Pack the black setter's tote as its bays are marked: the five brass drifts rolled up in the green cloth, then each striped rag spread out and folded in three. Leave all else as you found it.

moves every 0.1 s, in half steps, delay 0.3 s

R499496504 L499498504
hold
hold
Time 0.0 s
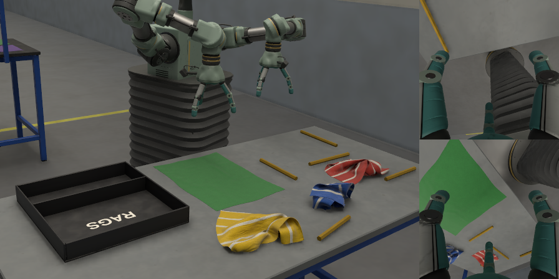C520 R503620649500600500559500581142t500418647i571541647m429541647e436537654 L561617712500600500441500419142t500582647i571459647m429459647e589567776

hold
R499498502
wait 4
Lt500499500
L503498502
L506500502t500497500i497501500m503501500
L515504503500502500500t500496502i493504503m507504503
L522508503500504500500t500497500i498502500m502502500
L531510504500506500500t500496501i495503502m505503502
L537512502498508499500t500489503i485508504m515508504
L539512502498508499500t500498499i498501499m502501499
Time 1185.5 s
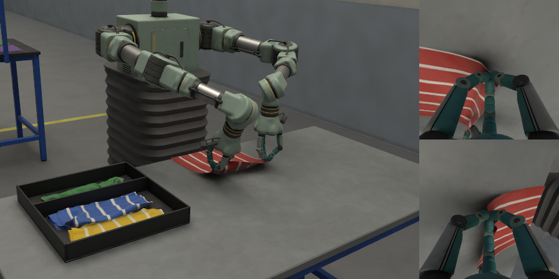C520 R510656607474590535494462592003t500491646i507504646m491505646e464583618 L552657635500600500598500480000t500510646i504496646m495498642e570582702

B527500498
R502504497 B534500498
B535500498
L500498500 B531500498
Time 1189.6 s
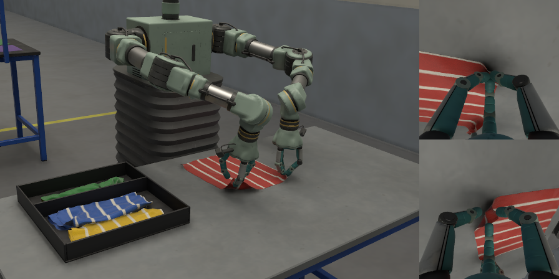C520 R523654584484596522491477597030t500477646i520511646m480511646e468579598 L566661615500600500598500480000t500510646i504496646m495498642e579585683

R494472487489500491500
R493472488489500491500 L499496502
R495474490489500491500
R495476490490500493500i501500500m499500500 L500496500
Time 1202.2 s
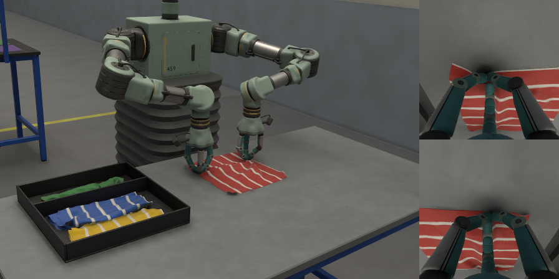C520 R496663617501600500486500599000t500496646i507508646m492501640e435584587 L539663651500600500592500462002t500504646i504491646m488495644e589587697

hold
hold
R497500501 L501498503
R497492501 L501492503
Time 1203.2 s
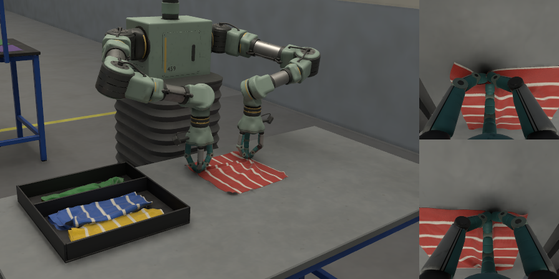C520 R496660617500600500486500599000t500497646i506509646m492501640e435581587 L539660651500600500593500462002t500504646i504491646m487495644e590585698

R499436504 L501436503
R499436504 L501438503
R501436506 L501436503501502498500
R501438506 L501436503
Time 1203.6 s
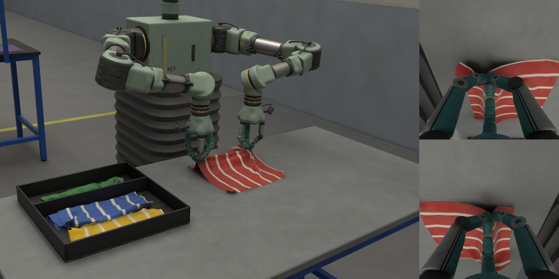C520 R495652617500600499487501599000t500497646i506509646m492501640e435577587 L539652651500600500593500462002t500504646i503491646m487495644e590580698

R501436506 L501436503
R500436507 L501436503
R498436506499502502500 L499438504
R499438504 L499438504
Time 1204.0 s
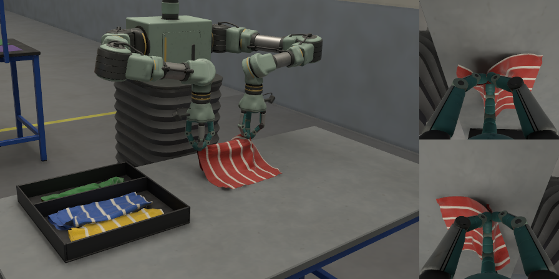C520 R496642618500600500487500599000t500497646i506509646m492501640e434570587 L540642651500600500592500462002t500504646i503491646m487495644e591573698

R501438506 L501436503
R502436504 L503436502
R504436501 L506436499500502500500
R507438497 L508438495
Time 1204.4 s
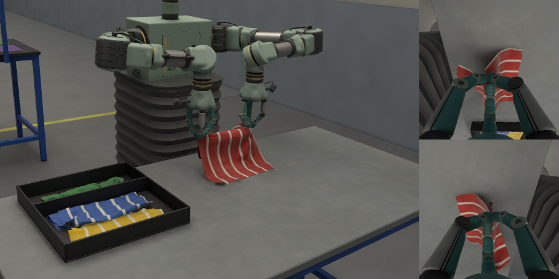C520 R496632618500600499488501599000t500496646i506509646m492501640e434564587 L540632652500600501592500462002t500504646i503491646m487495644e591567699

R509438494 L508440491
R510440492 L512440489
R513440487 L513442487
R514442485 L515442484
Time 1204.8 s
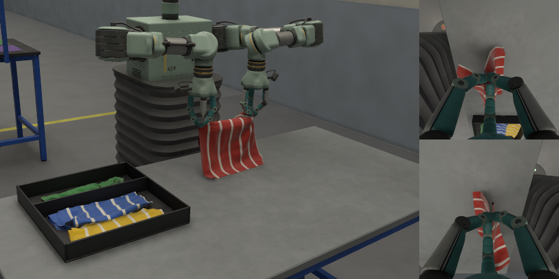C520 R497621618499600499488501599000t500496646i506509646m492501640e434556588 L541621651500600501592500461002t500504646i503491646m487495644e590558700

R518442483 L516444482
R518444483 L519444479
R521448478 L522448476
R524452475500502500500 L525452473
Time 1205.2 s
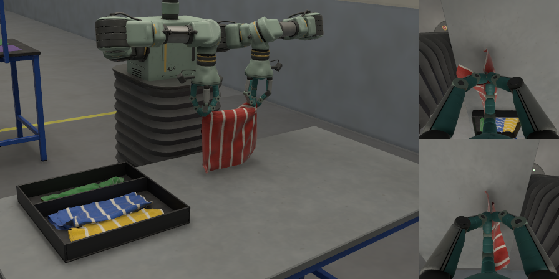C520 R499612616499600499488501599000t500496646i506509646m492501640e435550590 L543612649500600501592500461002t500504646i503491646m487495644e589552701

R528460468 L528458468
R530466465 L531466463
R532474459 L533474460
R533482457 L536482456
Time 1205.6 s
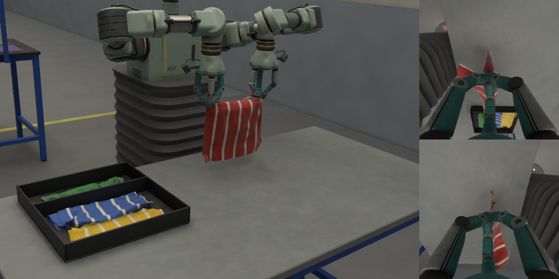C520 R502604612499600499488501599000t500496646i506509646m492501640e436546591 L546604645500600501592500461002t500504646i503491646m487495644e588548701

R534488455 L536488456
R536490456 L537492455
R536492456 L537494455
R535492454 L537494455
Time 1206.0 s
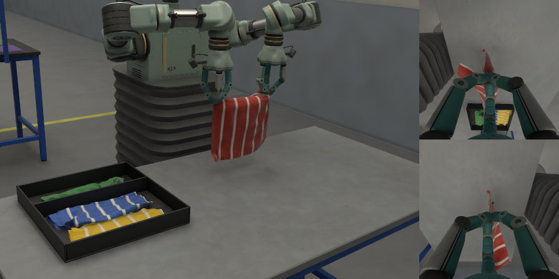C520 R508600606499600500489500599000t500496646i506509646m492501640e439543593 L552600638500600501592500461002t500504646i503491646m487495644e586545699

R535494454 L535492454
R535494454 L534492455
R534494455 L536494456
R534492455 L536494456
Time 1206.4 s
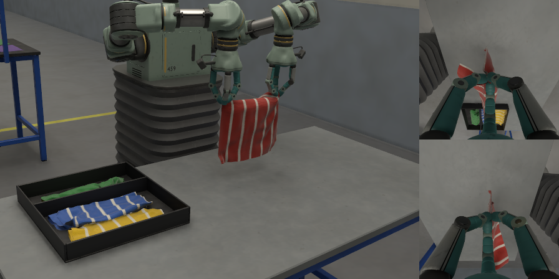C520 R515599597499600500489500599000t500496646i506509646m492501640e445543594 L559599629500600501592500461002t500504646i503491646m487495644e582544695

R533492460 L533494460
R528494464 L528494464
R522496474 L523494472
R514496483 L515496481
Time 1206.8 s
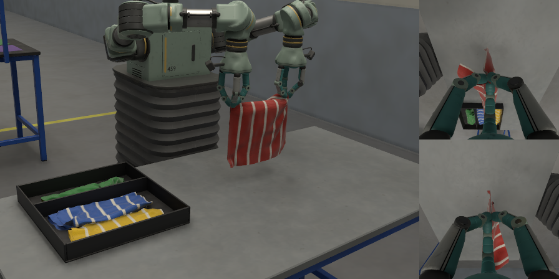C520 R520598590499600500489500599000t500496646i506509646m492501640e450543596 L564598623500600501592500461002t500504646i503491646m487495644e580544691

R505496492
hold
hold
R499498502
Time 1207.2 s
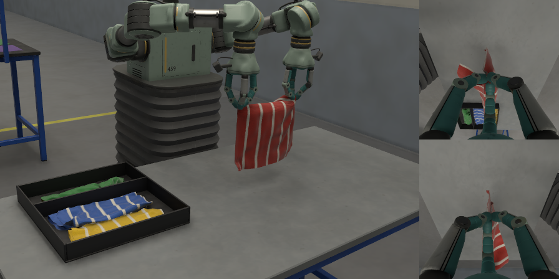C520 R524598585499600500489500599000t500496646i506509646m492501640e455543597 L569598617500600501592500461002t500504646i503491646m487495644e577544687

hold
hold
hold
hold
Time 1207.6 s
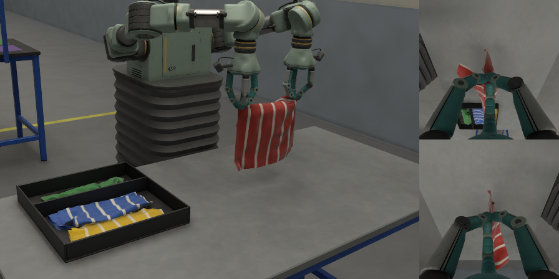C520 R524598584499600499489501599000t500496646i506509646m492501640e455543598 L569598617500600501592500461002t500504646i503491646m487495644e576544687

hold
hold
hold
hold
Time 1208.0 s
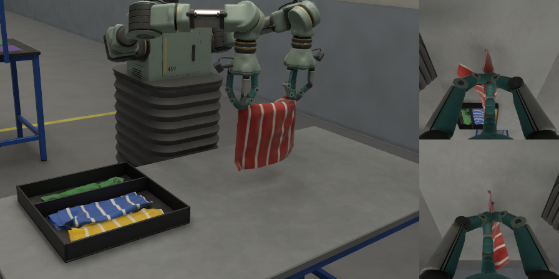C520 R525598584499600499489501599000t500496646i506509646m492501640e455543598 L569598617500600501592500461002t500504646i503491646m487495644e576544687

hold
hold
hold
hold
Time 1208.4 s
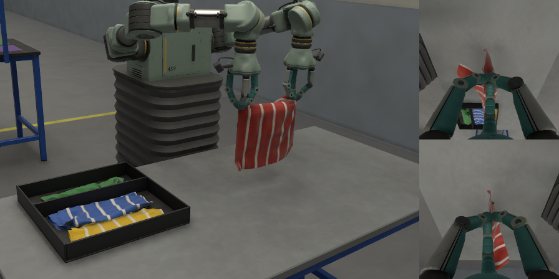C520 R525598584499600499489501599000t500496646i506509646m492501640e455543598 L569598617500600501592500461002t500504646i503491646m487495644e576544687

hold
hold
hold
hold
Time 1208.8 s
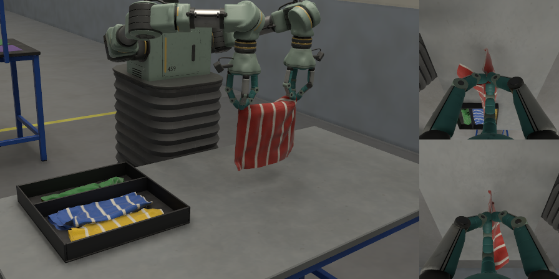C520 R525598584499600499489501599000t500496646i506509646m492501640e455543598 L569598617500600501592500461002t500504646i503491646m487495644e576544687

hold
hold
hold
hold
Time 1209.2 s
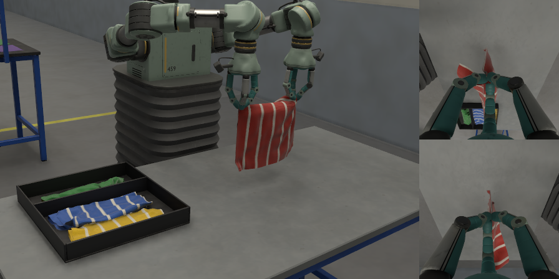C520 R525598584499600499489501599000t500496646i506509646m492501640e455543598 L569598617500600501592500461002t500504646i503491646m487495644e576544687

hold
B500499500
B500494500
B500487500
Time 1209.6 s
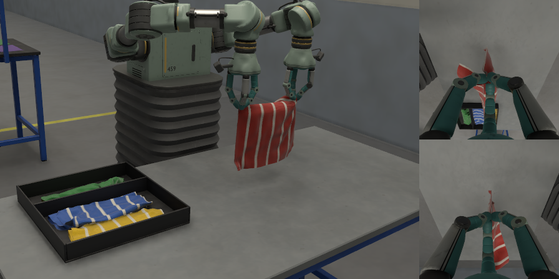C520 R525598584499600499489501599000t500496646i506509646m492501640e455543598 L569598617500600501592500461002t500504646i503491646m487495644e576544687

L494496498500500500500 B500479500
L491496496 B500471500
R491498496501500498500 B500463500
R491498499 B500457500
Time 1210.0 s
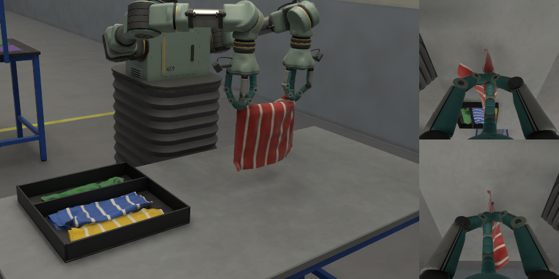C520 R523598583499600499489501599000t500496646i506509646m492501640e453543596 L567598615500600500592500461002t500504646i503491646m487495644e574544685

B500451500
B499446500
B499442500
B500439500
